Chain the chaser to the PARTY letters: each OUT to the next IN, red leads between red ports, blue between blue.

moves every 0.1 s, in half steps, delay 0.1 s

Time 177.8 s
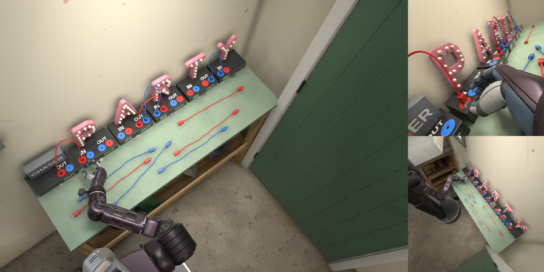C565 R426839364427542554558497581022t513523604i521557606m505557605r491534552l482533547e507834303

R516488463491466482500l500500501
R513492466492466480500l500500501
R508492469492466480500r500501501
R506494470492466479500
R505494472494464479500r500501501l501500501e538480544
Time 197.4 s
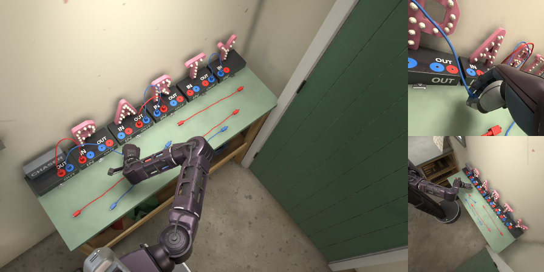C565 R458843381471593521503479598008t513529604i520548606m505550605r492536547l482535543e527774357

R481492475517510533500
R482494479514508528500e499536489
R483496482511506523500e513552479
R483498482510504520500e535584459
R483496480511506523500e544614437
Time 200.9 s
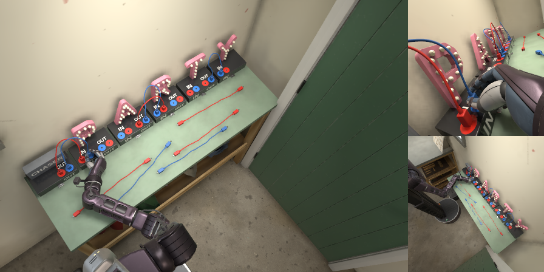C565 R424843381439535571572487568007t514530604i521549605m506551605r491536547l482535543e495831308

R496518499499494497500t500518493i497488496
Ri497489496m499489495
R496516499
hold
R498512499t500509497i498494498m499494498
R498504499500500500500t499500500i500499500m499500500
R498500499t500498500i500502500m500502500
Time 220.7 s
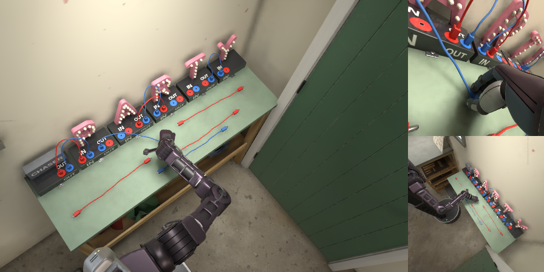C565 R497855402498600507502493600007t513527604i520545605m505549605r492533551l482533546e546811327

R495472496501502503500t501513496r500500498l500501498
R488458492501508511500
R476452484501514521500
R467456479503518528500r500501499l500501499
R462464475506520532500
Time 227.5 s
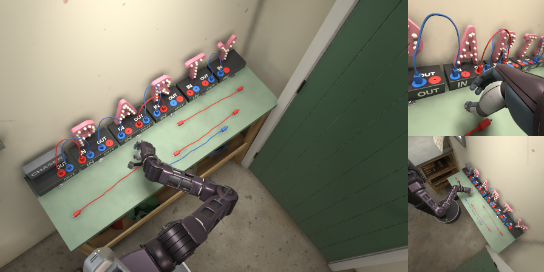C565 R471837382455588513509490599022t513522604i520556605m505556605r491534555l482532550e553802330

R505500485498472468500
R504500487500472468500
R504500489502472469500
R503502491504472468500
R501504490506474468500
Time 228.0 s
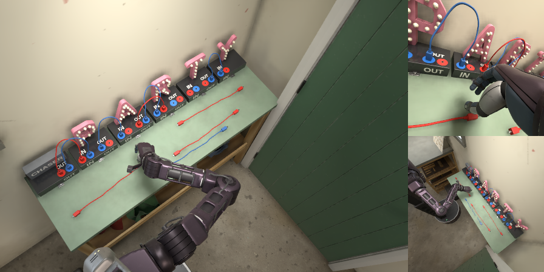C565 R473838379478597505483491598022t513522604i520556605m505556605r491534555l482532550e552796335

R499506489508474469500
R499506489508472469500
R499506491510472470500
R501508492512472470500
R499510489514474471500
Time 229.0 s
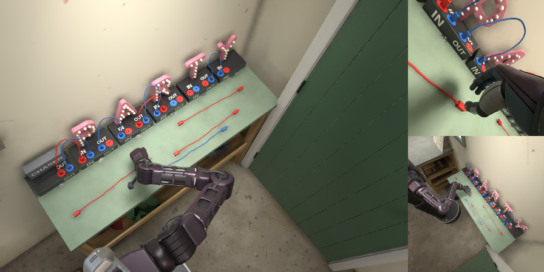C565 R475843376521594525438493578022t513522604i520556605m505556605r491534555l482532550e548797338

hold
hold
R508520509500500500500
R516540516501498498500
R518550516
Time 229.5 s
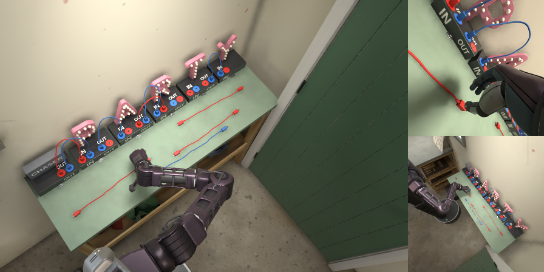C565 R476846377522594527437493577022t513522604i520556605m505556605r491534555l482532550e549798337

R511546512
R504536508
R499528502
R498516499500498500500
hold
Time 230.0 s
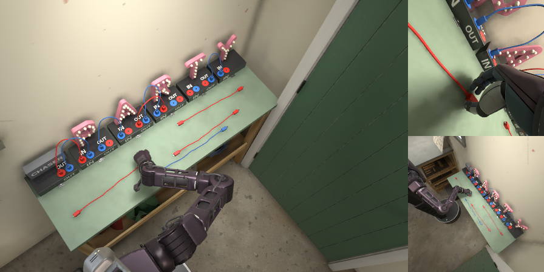C565 R478856379522594527436493577022t513522604i520556605m505556605r491534555l482532550e548800335

hold
hold
R500500500t500504500i500496500m500495500
R502500501
Rt500504500i500495500m500495500
Rt500503500i500495500m500495500
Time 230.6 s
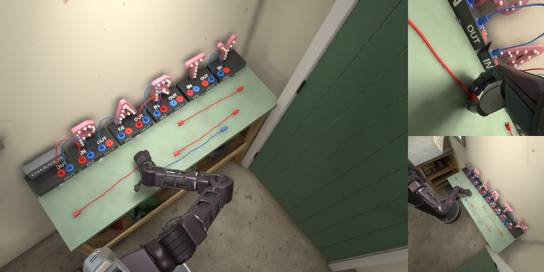C565 R479856379522594527436493576015t513526604i520554605m505552605r491534555l482532550e549800335

Rt500503500i500495500m500495500
Rt500499500i500494500m501500500
Ri500494500
R498500499i500493499m500501499
R498484499497504503500t500501500m499498499
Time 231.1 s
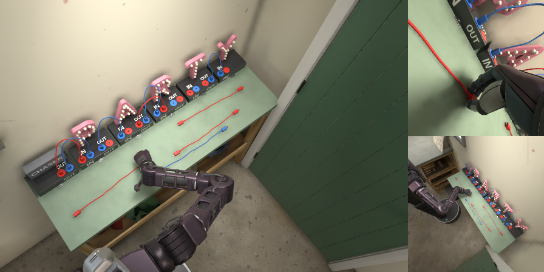C565 R479855380522594527436493576012t513525604i521549606m506551606r491534555l482532550e549800336

R498466499494510506500t500509498i499495498m499495498r500500499
R498452506491518514500t501516495i498494497m500492497r500500497l501500498
R498454508487524521500t501515496m500494498e509476511
R498462512485528527500m500494498l501500498
R500472513485530527500r500500498l501500498
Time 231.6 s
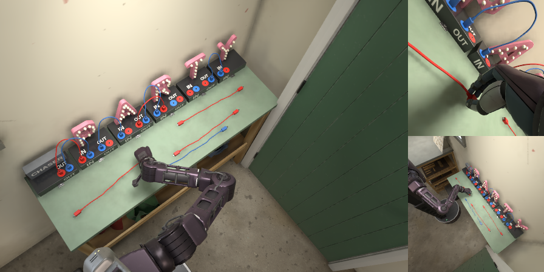C565 R478847380514597518447492584008t513527604i520546605m506549605r491534553l483532548e550796337

R501478511487530527500m499493497r500500498
R501482511489530528500r500500498l500500498
R501484511490530530500
R501488511493528529500r500500498l500500498
R499488508494528530500
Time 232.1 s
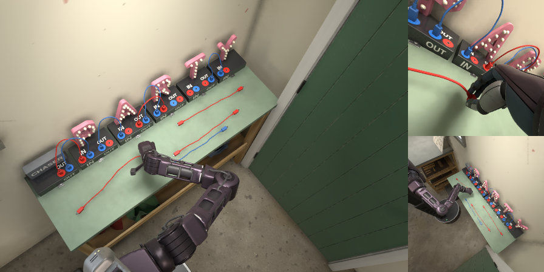C565 R478843383493600506472492596008t513527605i520546605m505549605r492533550l482532545e552795336

R499490508496528530500
R497490509498530531500i498493498r500501498l500501499
R496490511500530532500
R496490511500530532500
R496492511503528530500
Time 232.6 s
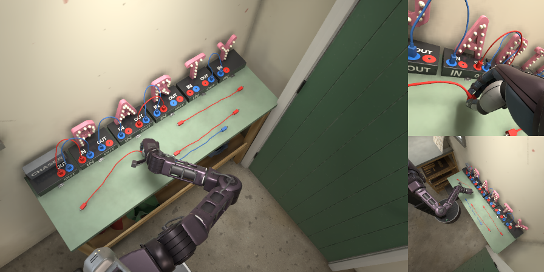C565 R477840386469595509498490600008t513527605i520546606m505549605r492534548l482533544e554798333

R494492511505528531500
R494492511507530530500
R492494510507530530500e492536474
R492494512509530530500
R489496513512528529500
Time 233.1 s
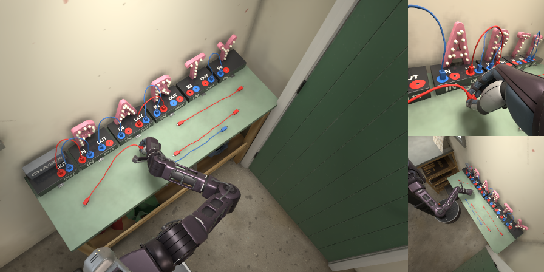C565 R475838390450583522525489596008t512527605i520545606m505549605r492534548l482533544e552806327

R487496515513528530500
R485498514514528528500
R484498516516530528500
R484498518518530527500
R480498521519528525500t502516495i498492497m500492497r500501499l500501499e441548468
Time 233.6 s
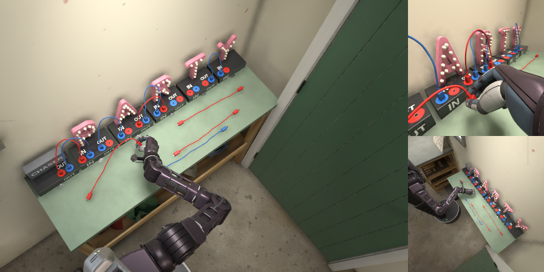C565 R472837394439566545550488586008t512527605i520545606m505549605r492534548l482533544e543819318

R477500526520528523500t502518493i498491496m500491496e433544474
R473504531522530524500t502516495i498492497m500492497e421542478
R466508539522530522500t501514495i499493497r500501500l500501500
R462510546523528520500t502516495i498492497
R462510546518520514500t502518494i498491497m499491496
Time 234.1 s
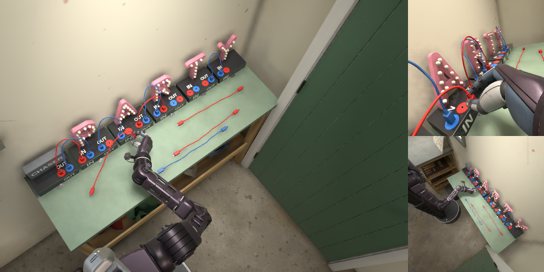C565 R466837403442544569571487569008t512527605i520545605m506549605r492535547l482535543e523829313

R466510539513514511500t502520492i497490496m499490495
R480506523509508505500t502520493
R491502508t502515495i498493497m499492497
hold
hold
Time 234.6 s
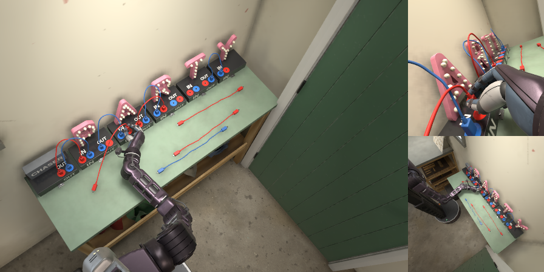C565 R461839410446534577578486561007t512527605i519545606m505548606r492536547l482535543e513830315

R499498497
hold
R499500497495500503500
R501502496488500504500
R503504497486500504500
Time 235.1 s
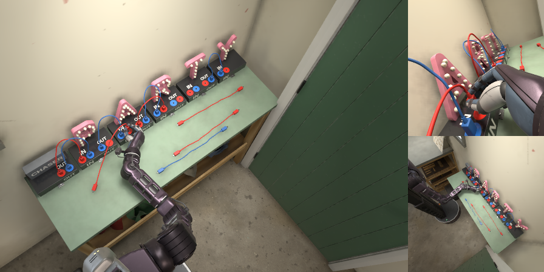C565 R461839410446535576578488561008t512527605i519545606m504548606r492536547l482535543e513830315

R503508499
R500510500
R498512499
R497514497500496500500
R497520497500490500500t501516495i499491497
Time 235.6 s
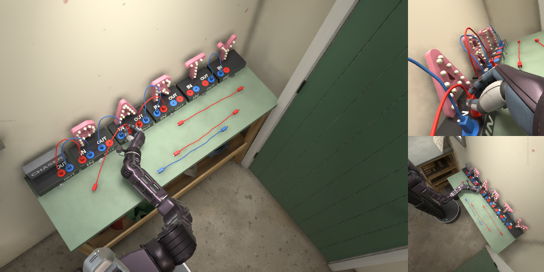C565 R461841410445538575578492562008t513527604i519546606m504548606r492536547l482535543e513829315

R498524499498484499500t501518494m500491495e527494507
R498528499498480499500t501519493i498489496m500490495
R498526499498484499500t501519493m500489495
R496524499t499519493i496488495
Rt499519493
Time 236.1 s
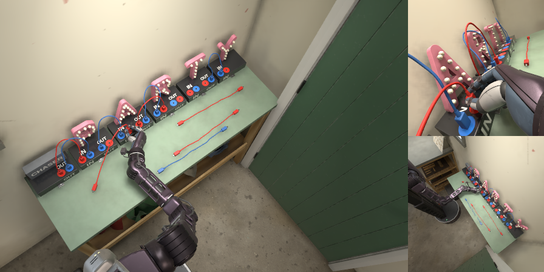C565 R461843410436536568571491570007t516529604i522547606m506549606r492536547l482535543e518828316

hold
hold
R494516498499494496500t499519492
R494514498504488495500m498487494
R494516498504482495500
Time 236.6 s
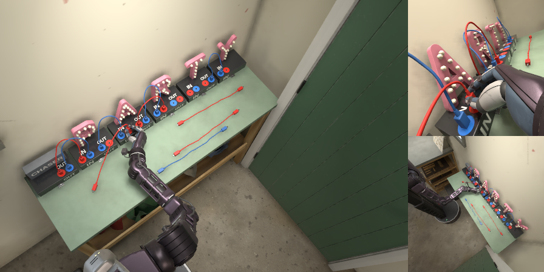C565 R461843410435536567569490572007t516530604i522548607m506550606r492536547l482535543e520828316

R496522499501480496500i495486494
R496524499499480497500
R496526499496484499500
R496526499496490499500
hold
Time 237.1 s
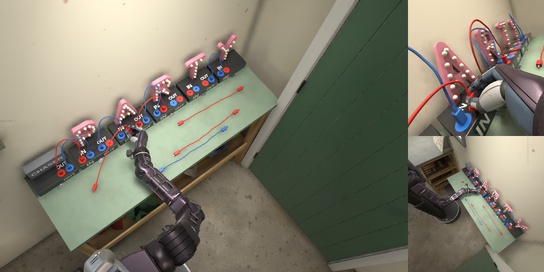C565 R461844410427535559558487580007t515530604i521548606m504550606r492536547l482535543e524826317

hold
hold
R496512499496498499500t499510497i498493498m500493498
R499500497498500499500t499500500i500499500m500499500
R498498499500500500500t500498500i500502500m500502500
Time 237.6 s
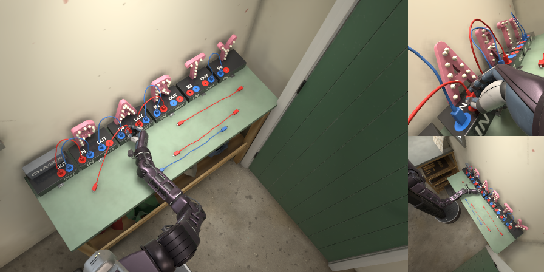C565 R461843410426535558557487581008t515529604i521549607m504550607r492536547l482535543e525826317

R499498496t500496500i500504500m500504500
R509490478499496497500t500493500i501511499m500507499r500500501l500500501e536490499
R521482454496490494500t498494500i500510498m501505499r500499504l501498503
R519476435493480489500t498497500i498505499m501502499r500499503l500499503
R505476422489470484500t498500500i498499500r500499505l501498503
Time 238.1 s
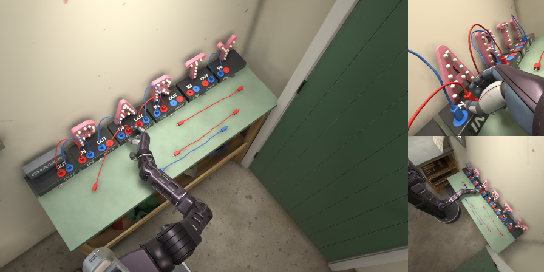C565 R464841403424539552552487584024t514522604i521559605m505557606r492535550l482534545e536824316

R486480422488466479500r500499504l500499504
R474486424489464477500r500499504e558444534
R467490428491462476500e544444540
R464490431491462476500l500500501e530448544
R461490434493464477500e517454544
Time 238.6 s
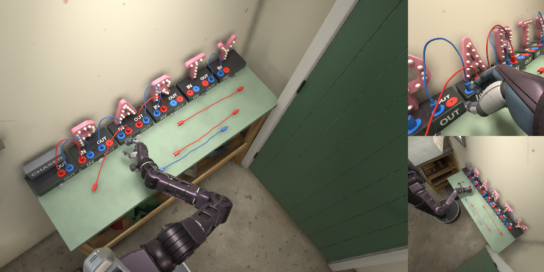C565 R459838384422557525523488597022t513522605i520557606m505557606r492534555l482533549e549812323

R460492436495464475500
R459492440497462476500
R457492439497462476500
R454492441500464475500
R452490442502464475500
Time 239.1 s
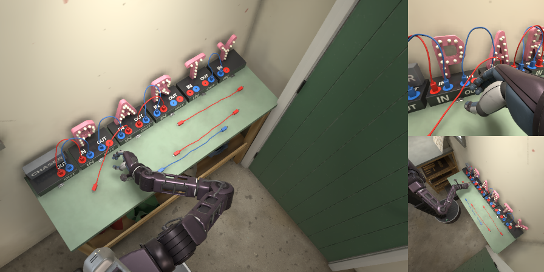C565 R449837368431572502491489599022t513522605i520557606m505557606r492534555l482533549e548804333

R449490443502464475500
R449490443504462476500
R449490445506462475500
R448490447507464477500e447494533
R445488448509464478500
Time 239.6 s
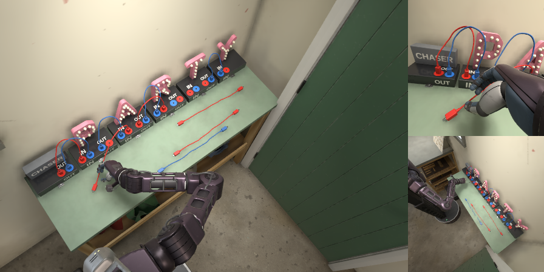C565 R437835355449585486459490591022t513522605i520557606m505557606r492534555l482533549e537803340

R443488448511464478500
R443488450511464478500
R440488451513464479500
R440488453515464480500
R440488453516464482500
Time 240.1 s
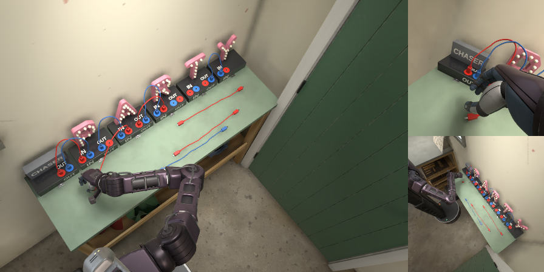C565 R424832343470594484433491573022t513522605i520557606m505557606r492534555l482533549e519803346

R442488453516464482500
R444490454518464485500e422482512
R444492454520464485500
R447496457520464485500
R454504462521464488500
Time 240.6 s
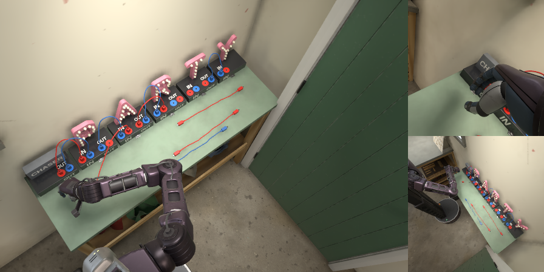C565 R411831332487599492413493548022t513522605i520557606m505557606r492534555l482533549e500800348

R463510467520466490500
R478510478513478494500
hold
R499500497
hold
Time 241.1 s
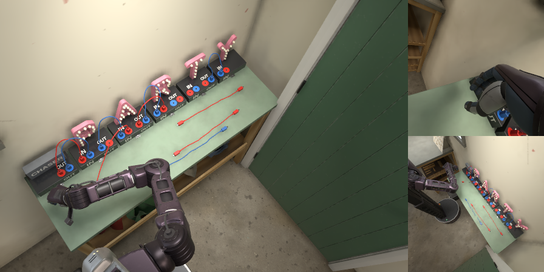C565 R406832328493600500406494533022t513522605i520557606m505557606r492534555l482533549e493799348

hold
B500496500
B500486500
B500472500
B500459500
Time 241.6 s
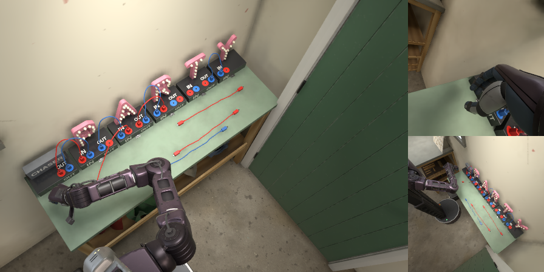C565 R409832331493600500406494533022t513522605i520557606m505557606r492534555l482533549e498799351

B500449500
B500446500
B500449500
B500457501
B500468501
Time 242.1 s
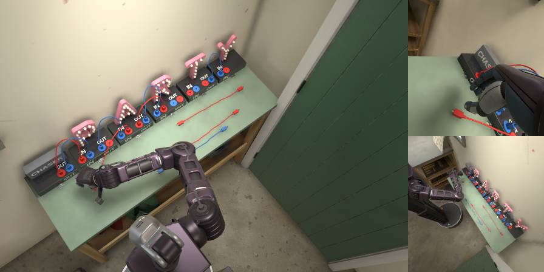C565 R432832348493600500406493533022t513522605i520557606m505557606r492534555l482533549e518799367

B500483500
hold
hold
hold
hold
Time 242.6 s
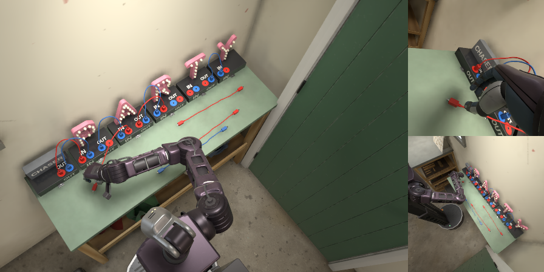C565 R434832350493600500406494533022t513522605i520557606m505557606r492534555l482533549e521799370

hold
hold
hold
hold
R495528503500498500500
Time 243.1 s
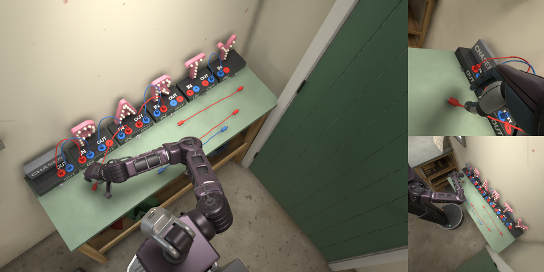C565 R434832351493600500406493533022t513522605i520557606m505557606r492534555l482533549e522799370

R491554508497498501500
R489574509497496501500
R487572508
R488566504499498502500
R491556501497498501500
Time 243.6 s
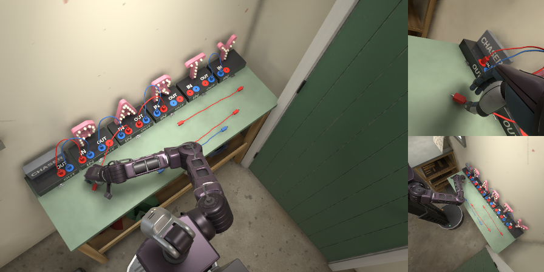C565 R432848353492600498405493531022t513522605i520557606m505557606r492534555l482533549e523805366

R496542501
R497530501
R498516499
hold
hold
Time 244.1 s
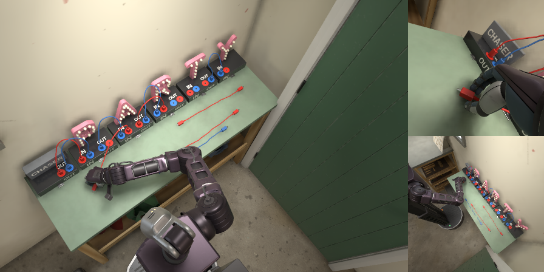C565 R431855353492600497405493531022t513522605i520557606m505557606r492534555l482533549e523807364

hold
Rt500505500i500494500m500494500
hold
Rt500505500i500494500m500494500
Rt500505500i500493500m500494500
Rt499500500i500498500m500494500
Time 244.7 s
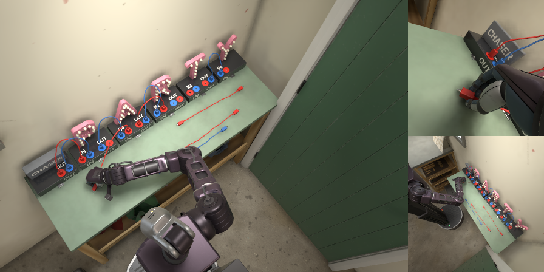C565 R431854353492600497405493531011t513527605i520551606m505549606r492534555l482533549e523807364

Ri500499499m500494500
Rt500504499i499495499m500499499
Rt501512497i499492498m500498498
Rt502519494i498490497m500495496r500500498l501500498
Rt502520493i498490496m500493496
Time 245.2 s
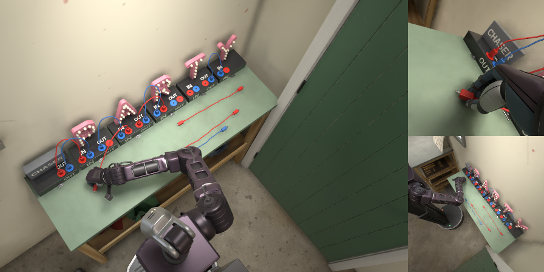C565 R431854353492600497405493531008t512527605i520548606m505547605r492534555l482533549e523807364

Ri498489496m500492496r500500497
Rl501500498
Rm499492496r500500498
Rt502516495i497491497m499493497r500500498l500500498
Rt502515495r500500498l500500498
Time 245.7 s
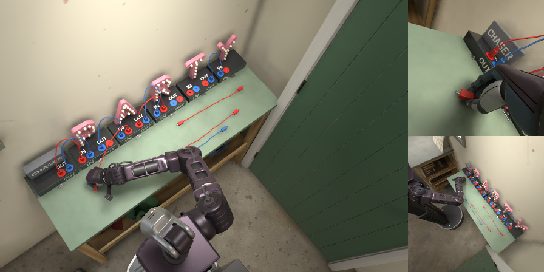C565 R431854353492600497405493531007t512528605i521548606m506547605r492533551l483533546e523807364

Rr500500498
R500490500502500501500r500500498l500501498
R504472501504496499500
R510456508511490497500e505470525
R518452514521482494500r499501499l500501499
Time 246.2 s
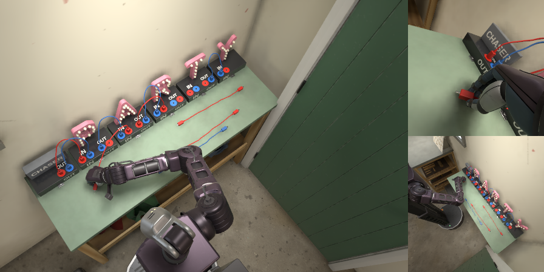C565 R432850354492600500404493528007t512527605i520548606m506547605r492533549l482534544e523805366

R527458521529476495500
R530468523533474496500
R530476523532474498500
R530482523532474498500r500501499l500501500
R532486525532474500500
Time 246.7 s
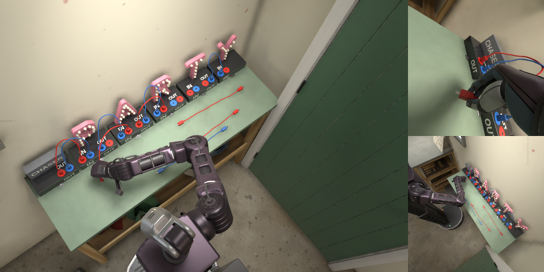C565 R439842361493597524401491505007t512527605i520548606m506547605r491534548l482535543e529797372

R531490527534472500500
R530490525532472504500
R528490524532474504500
R525490525532474506500
R523492526531474508500
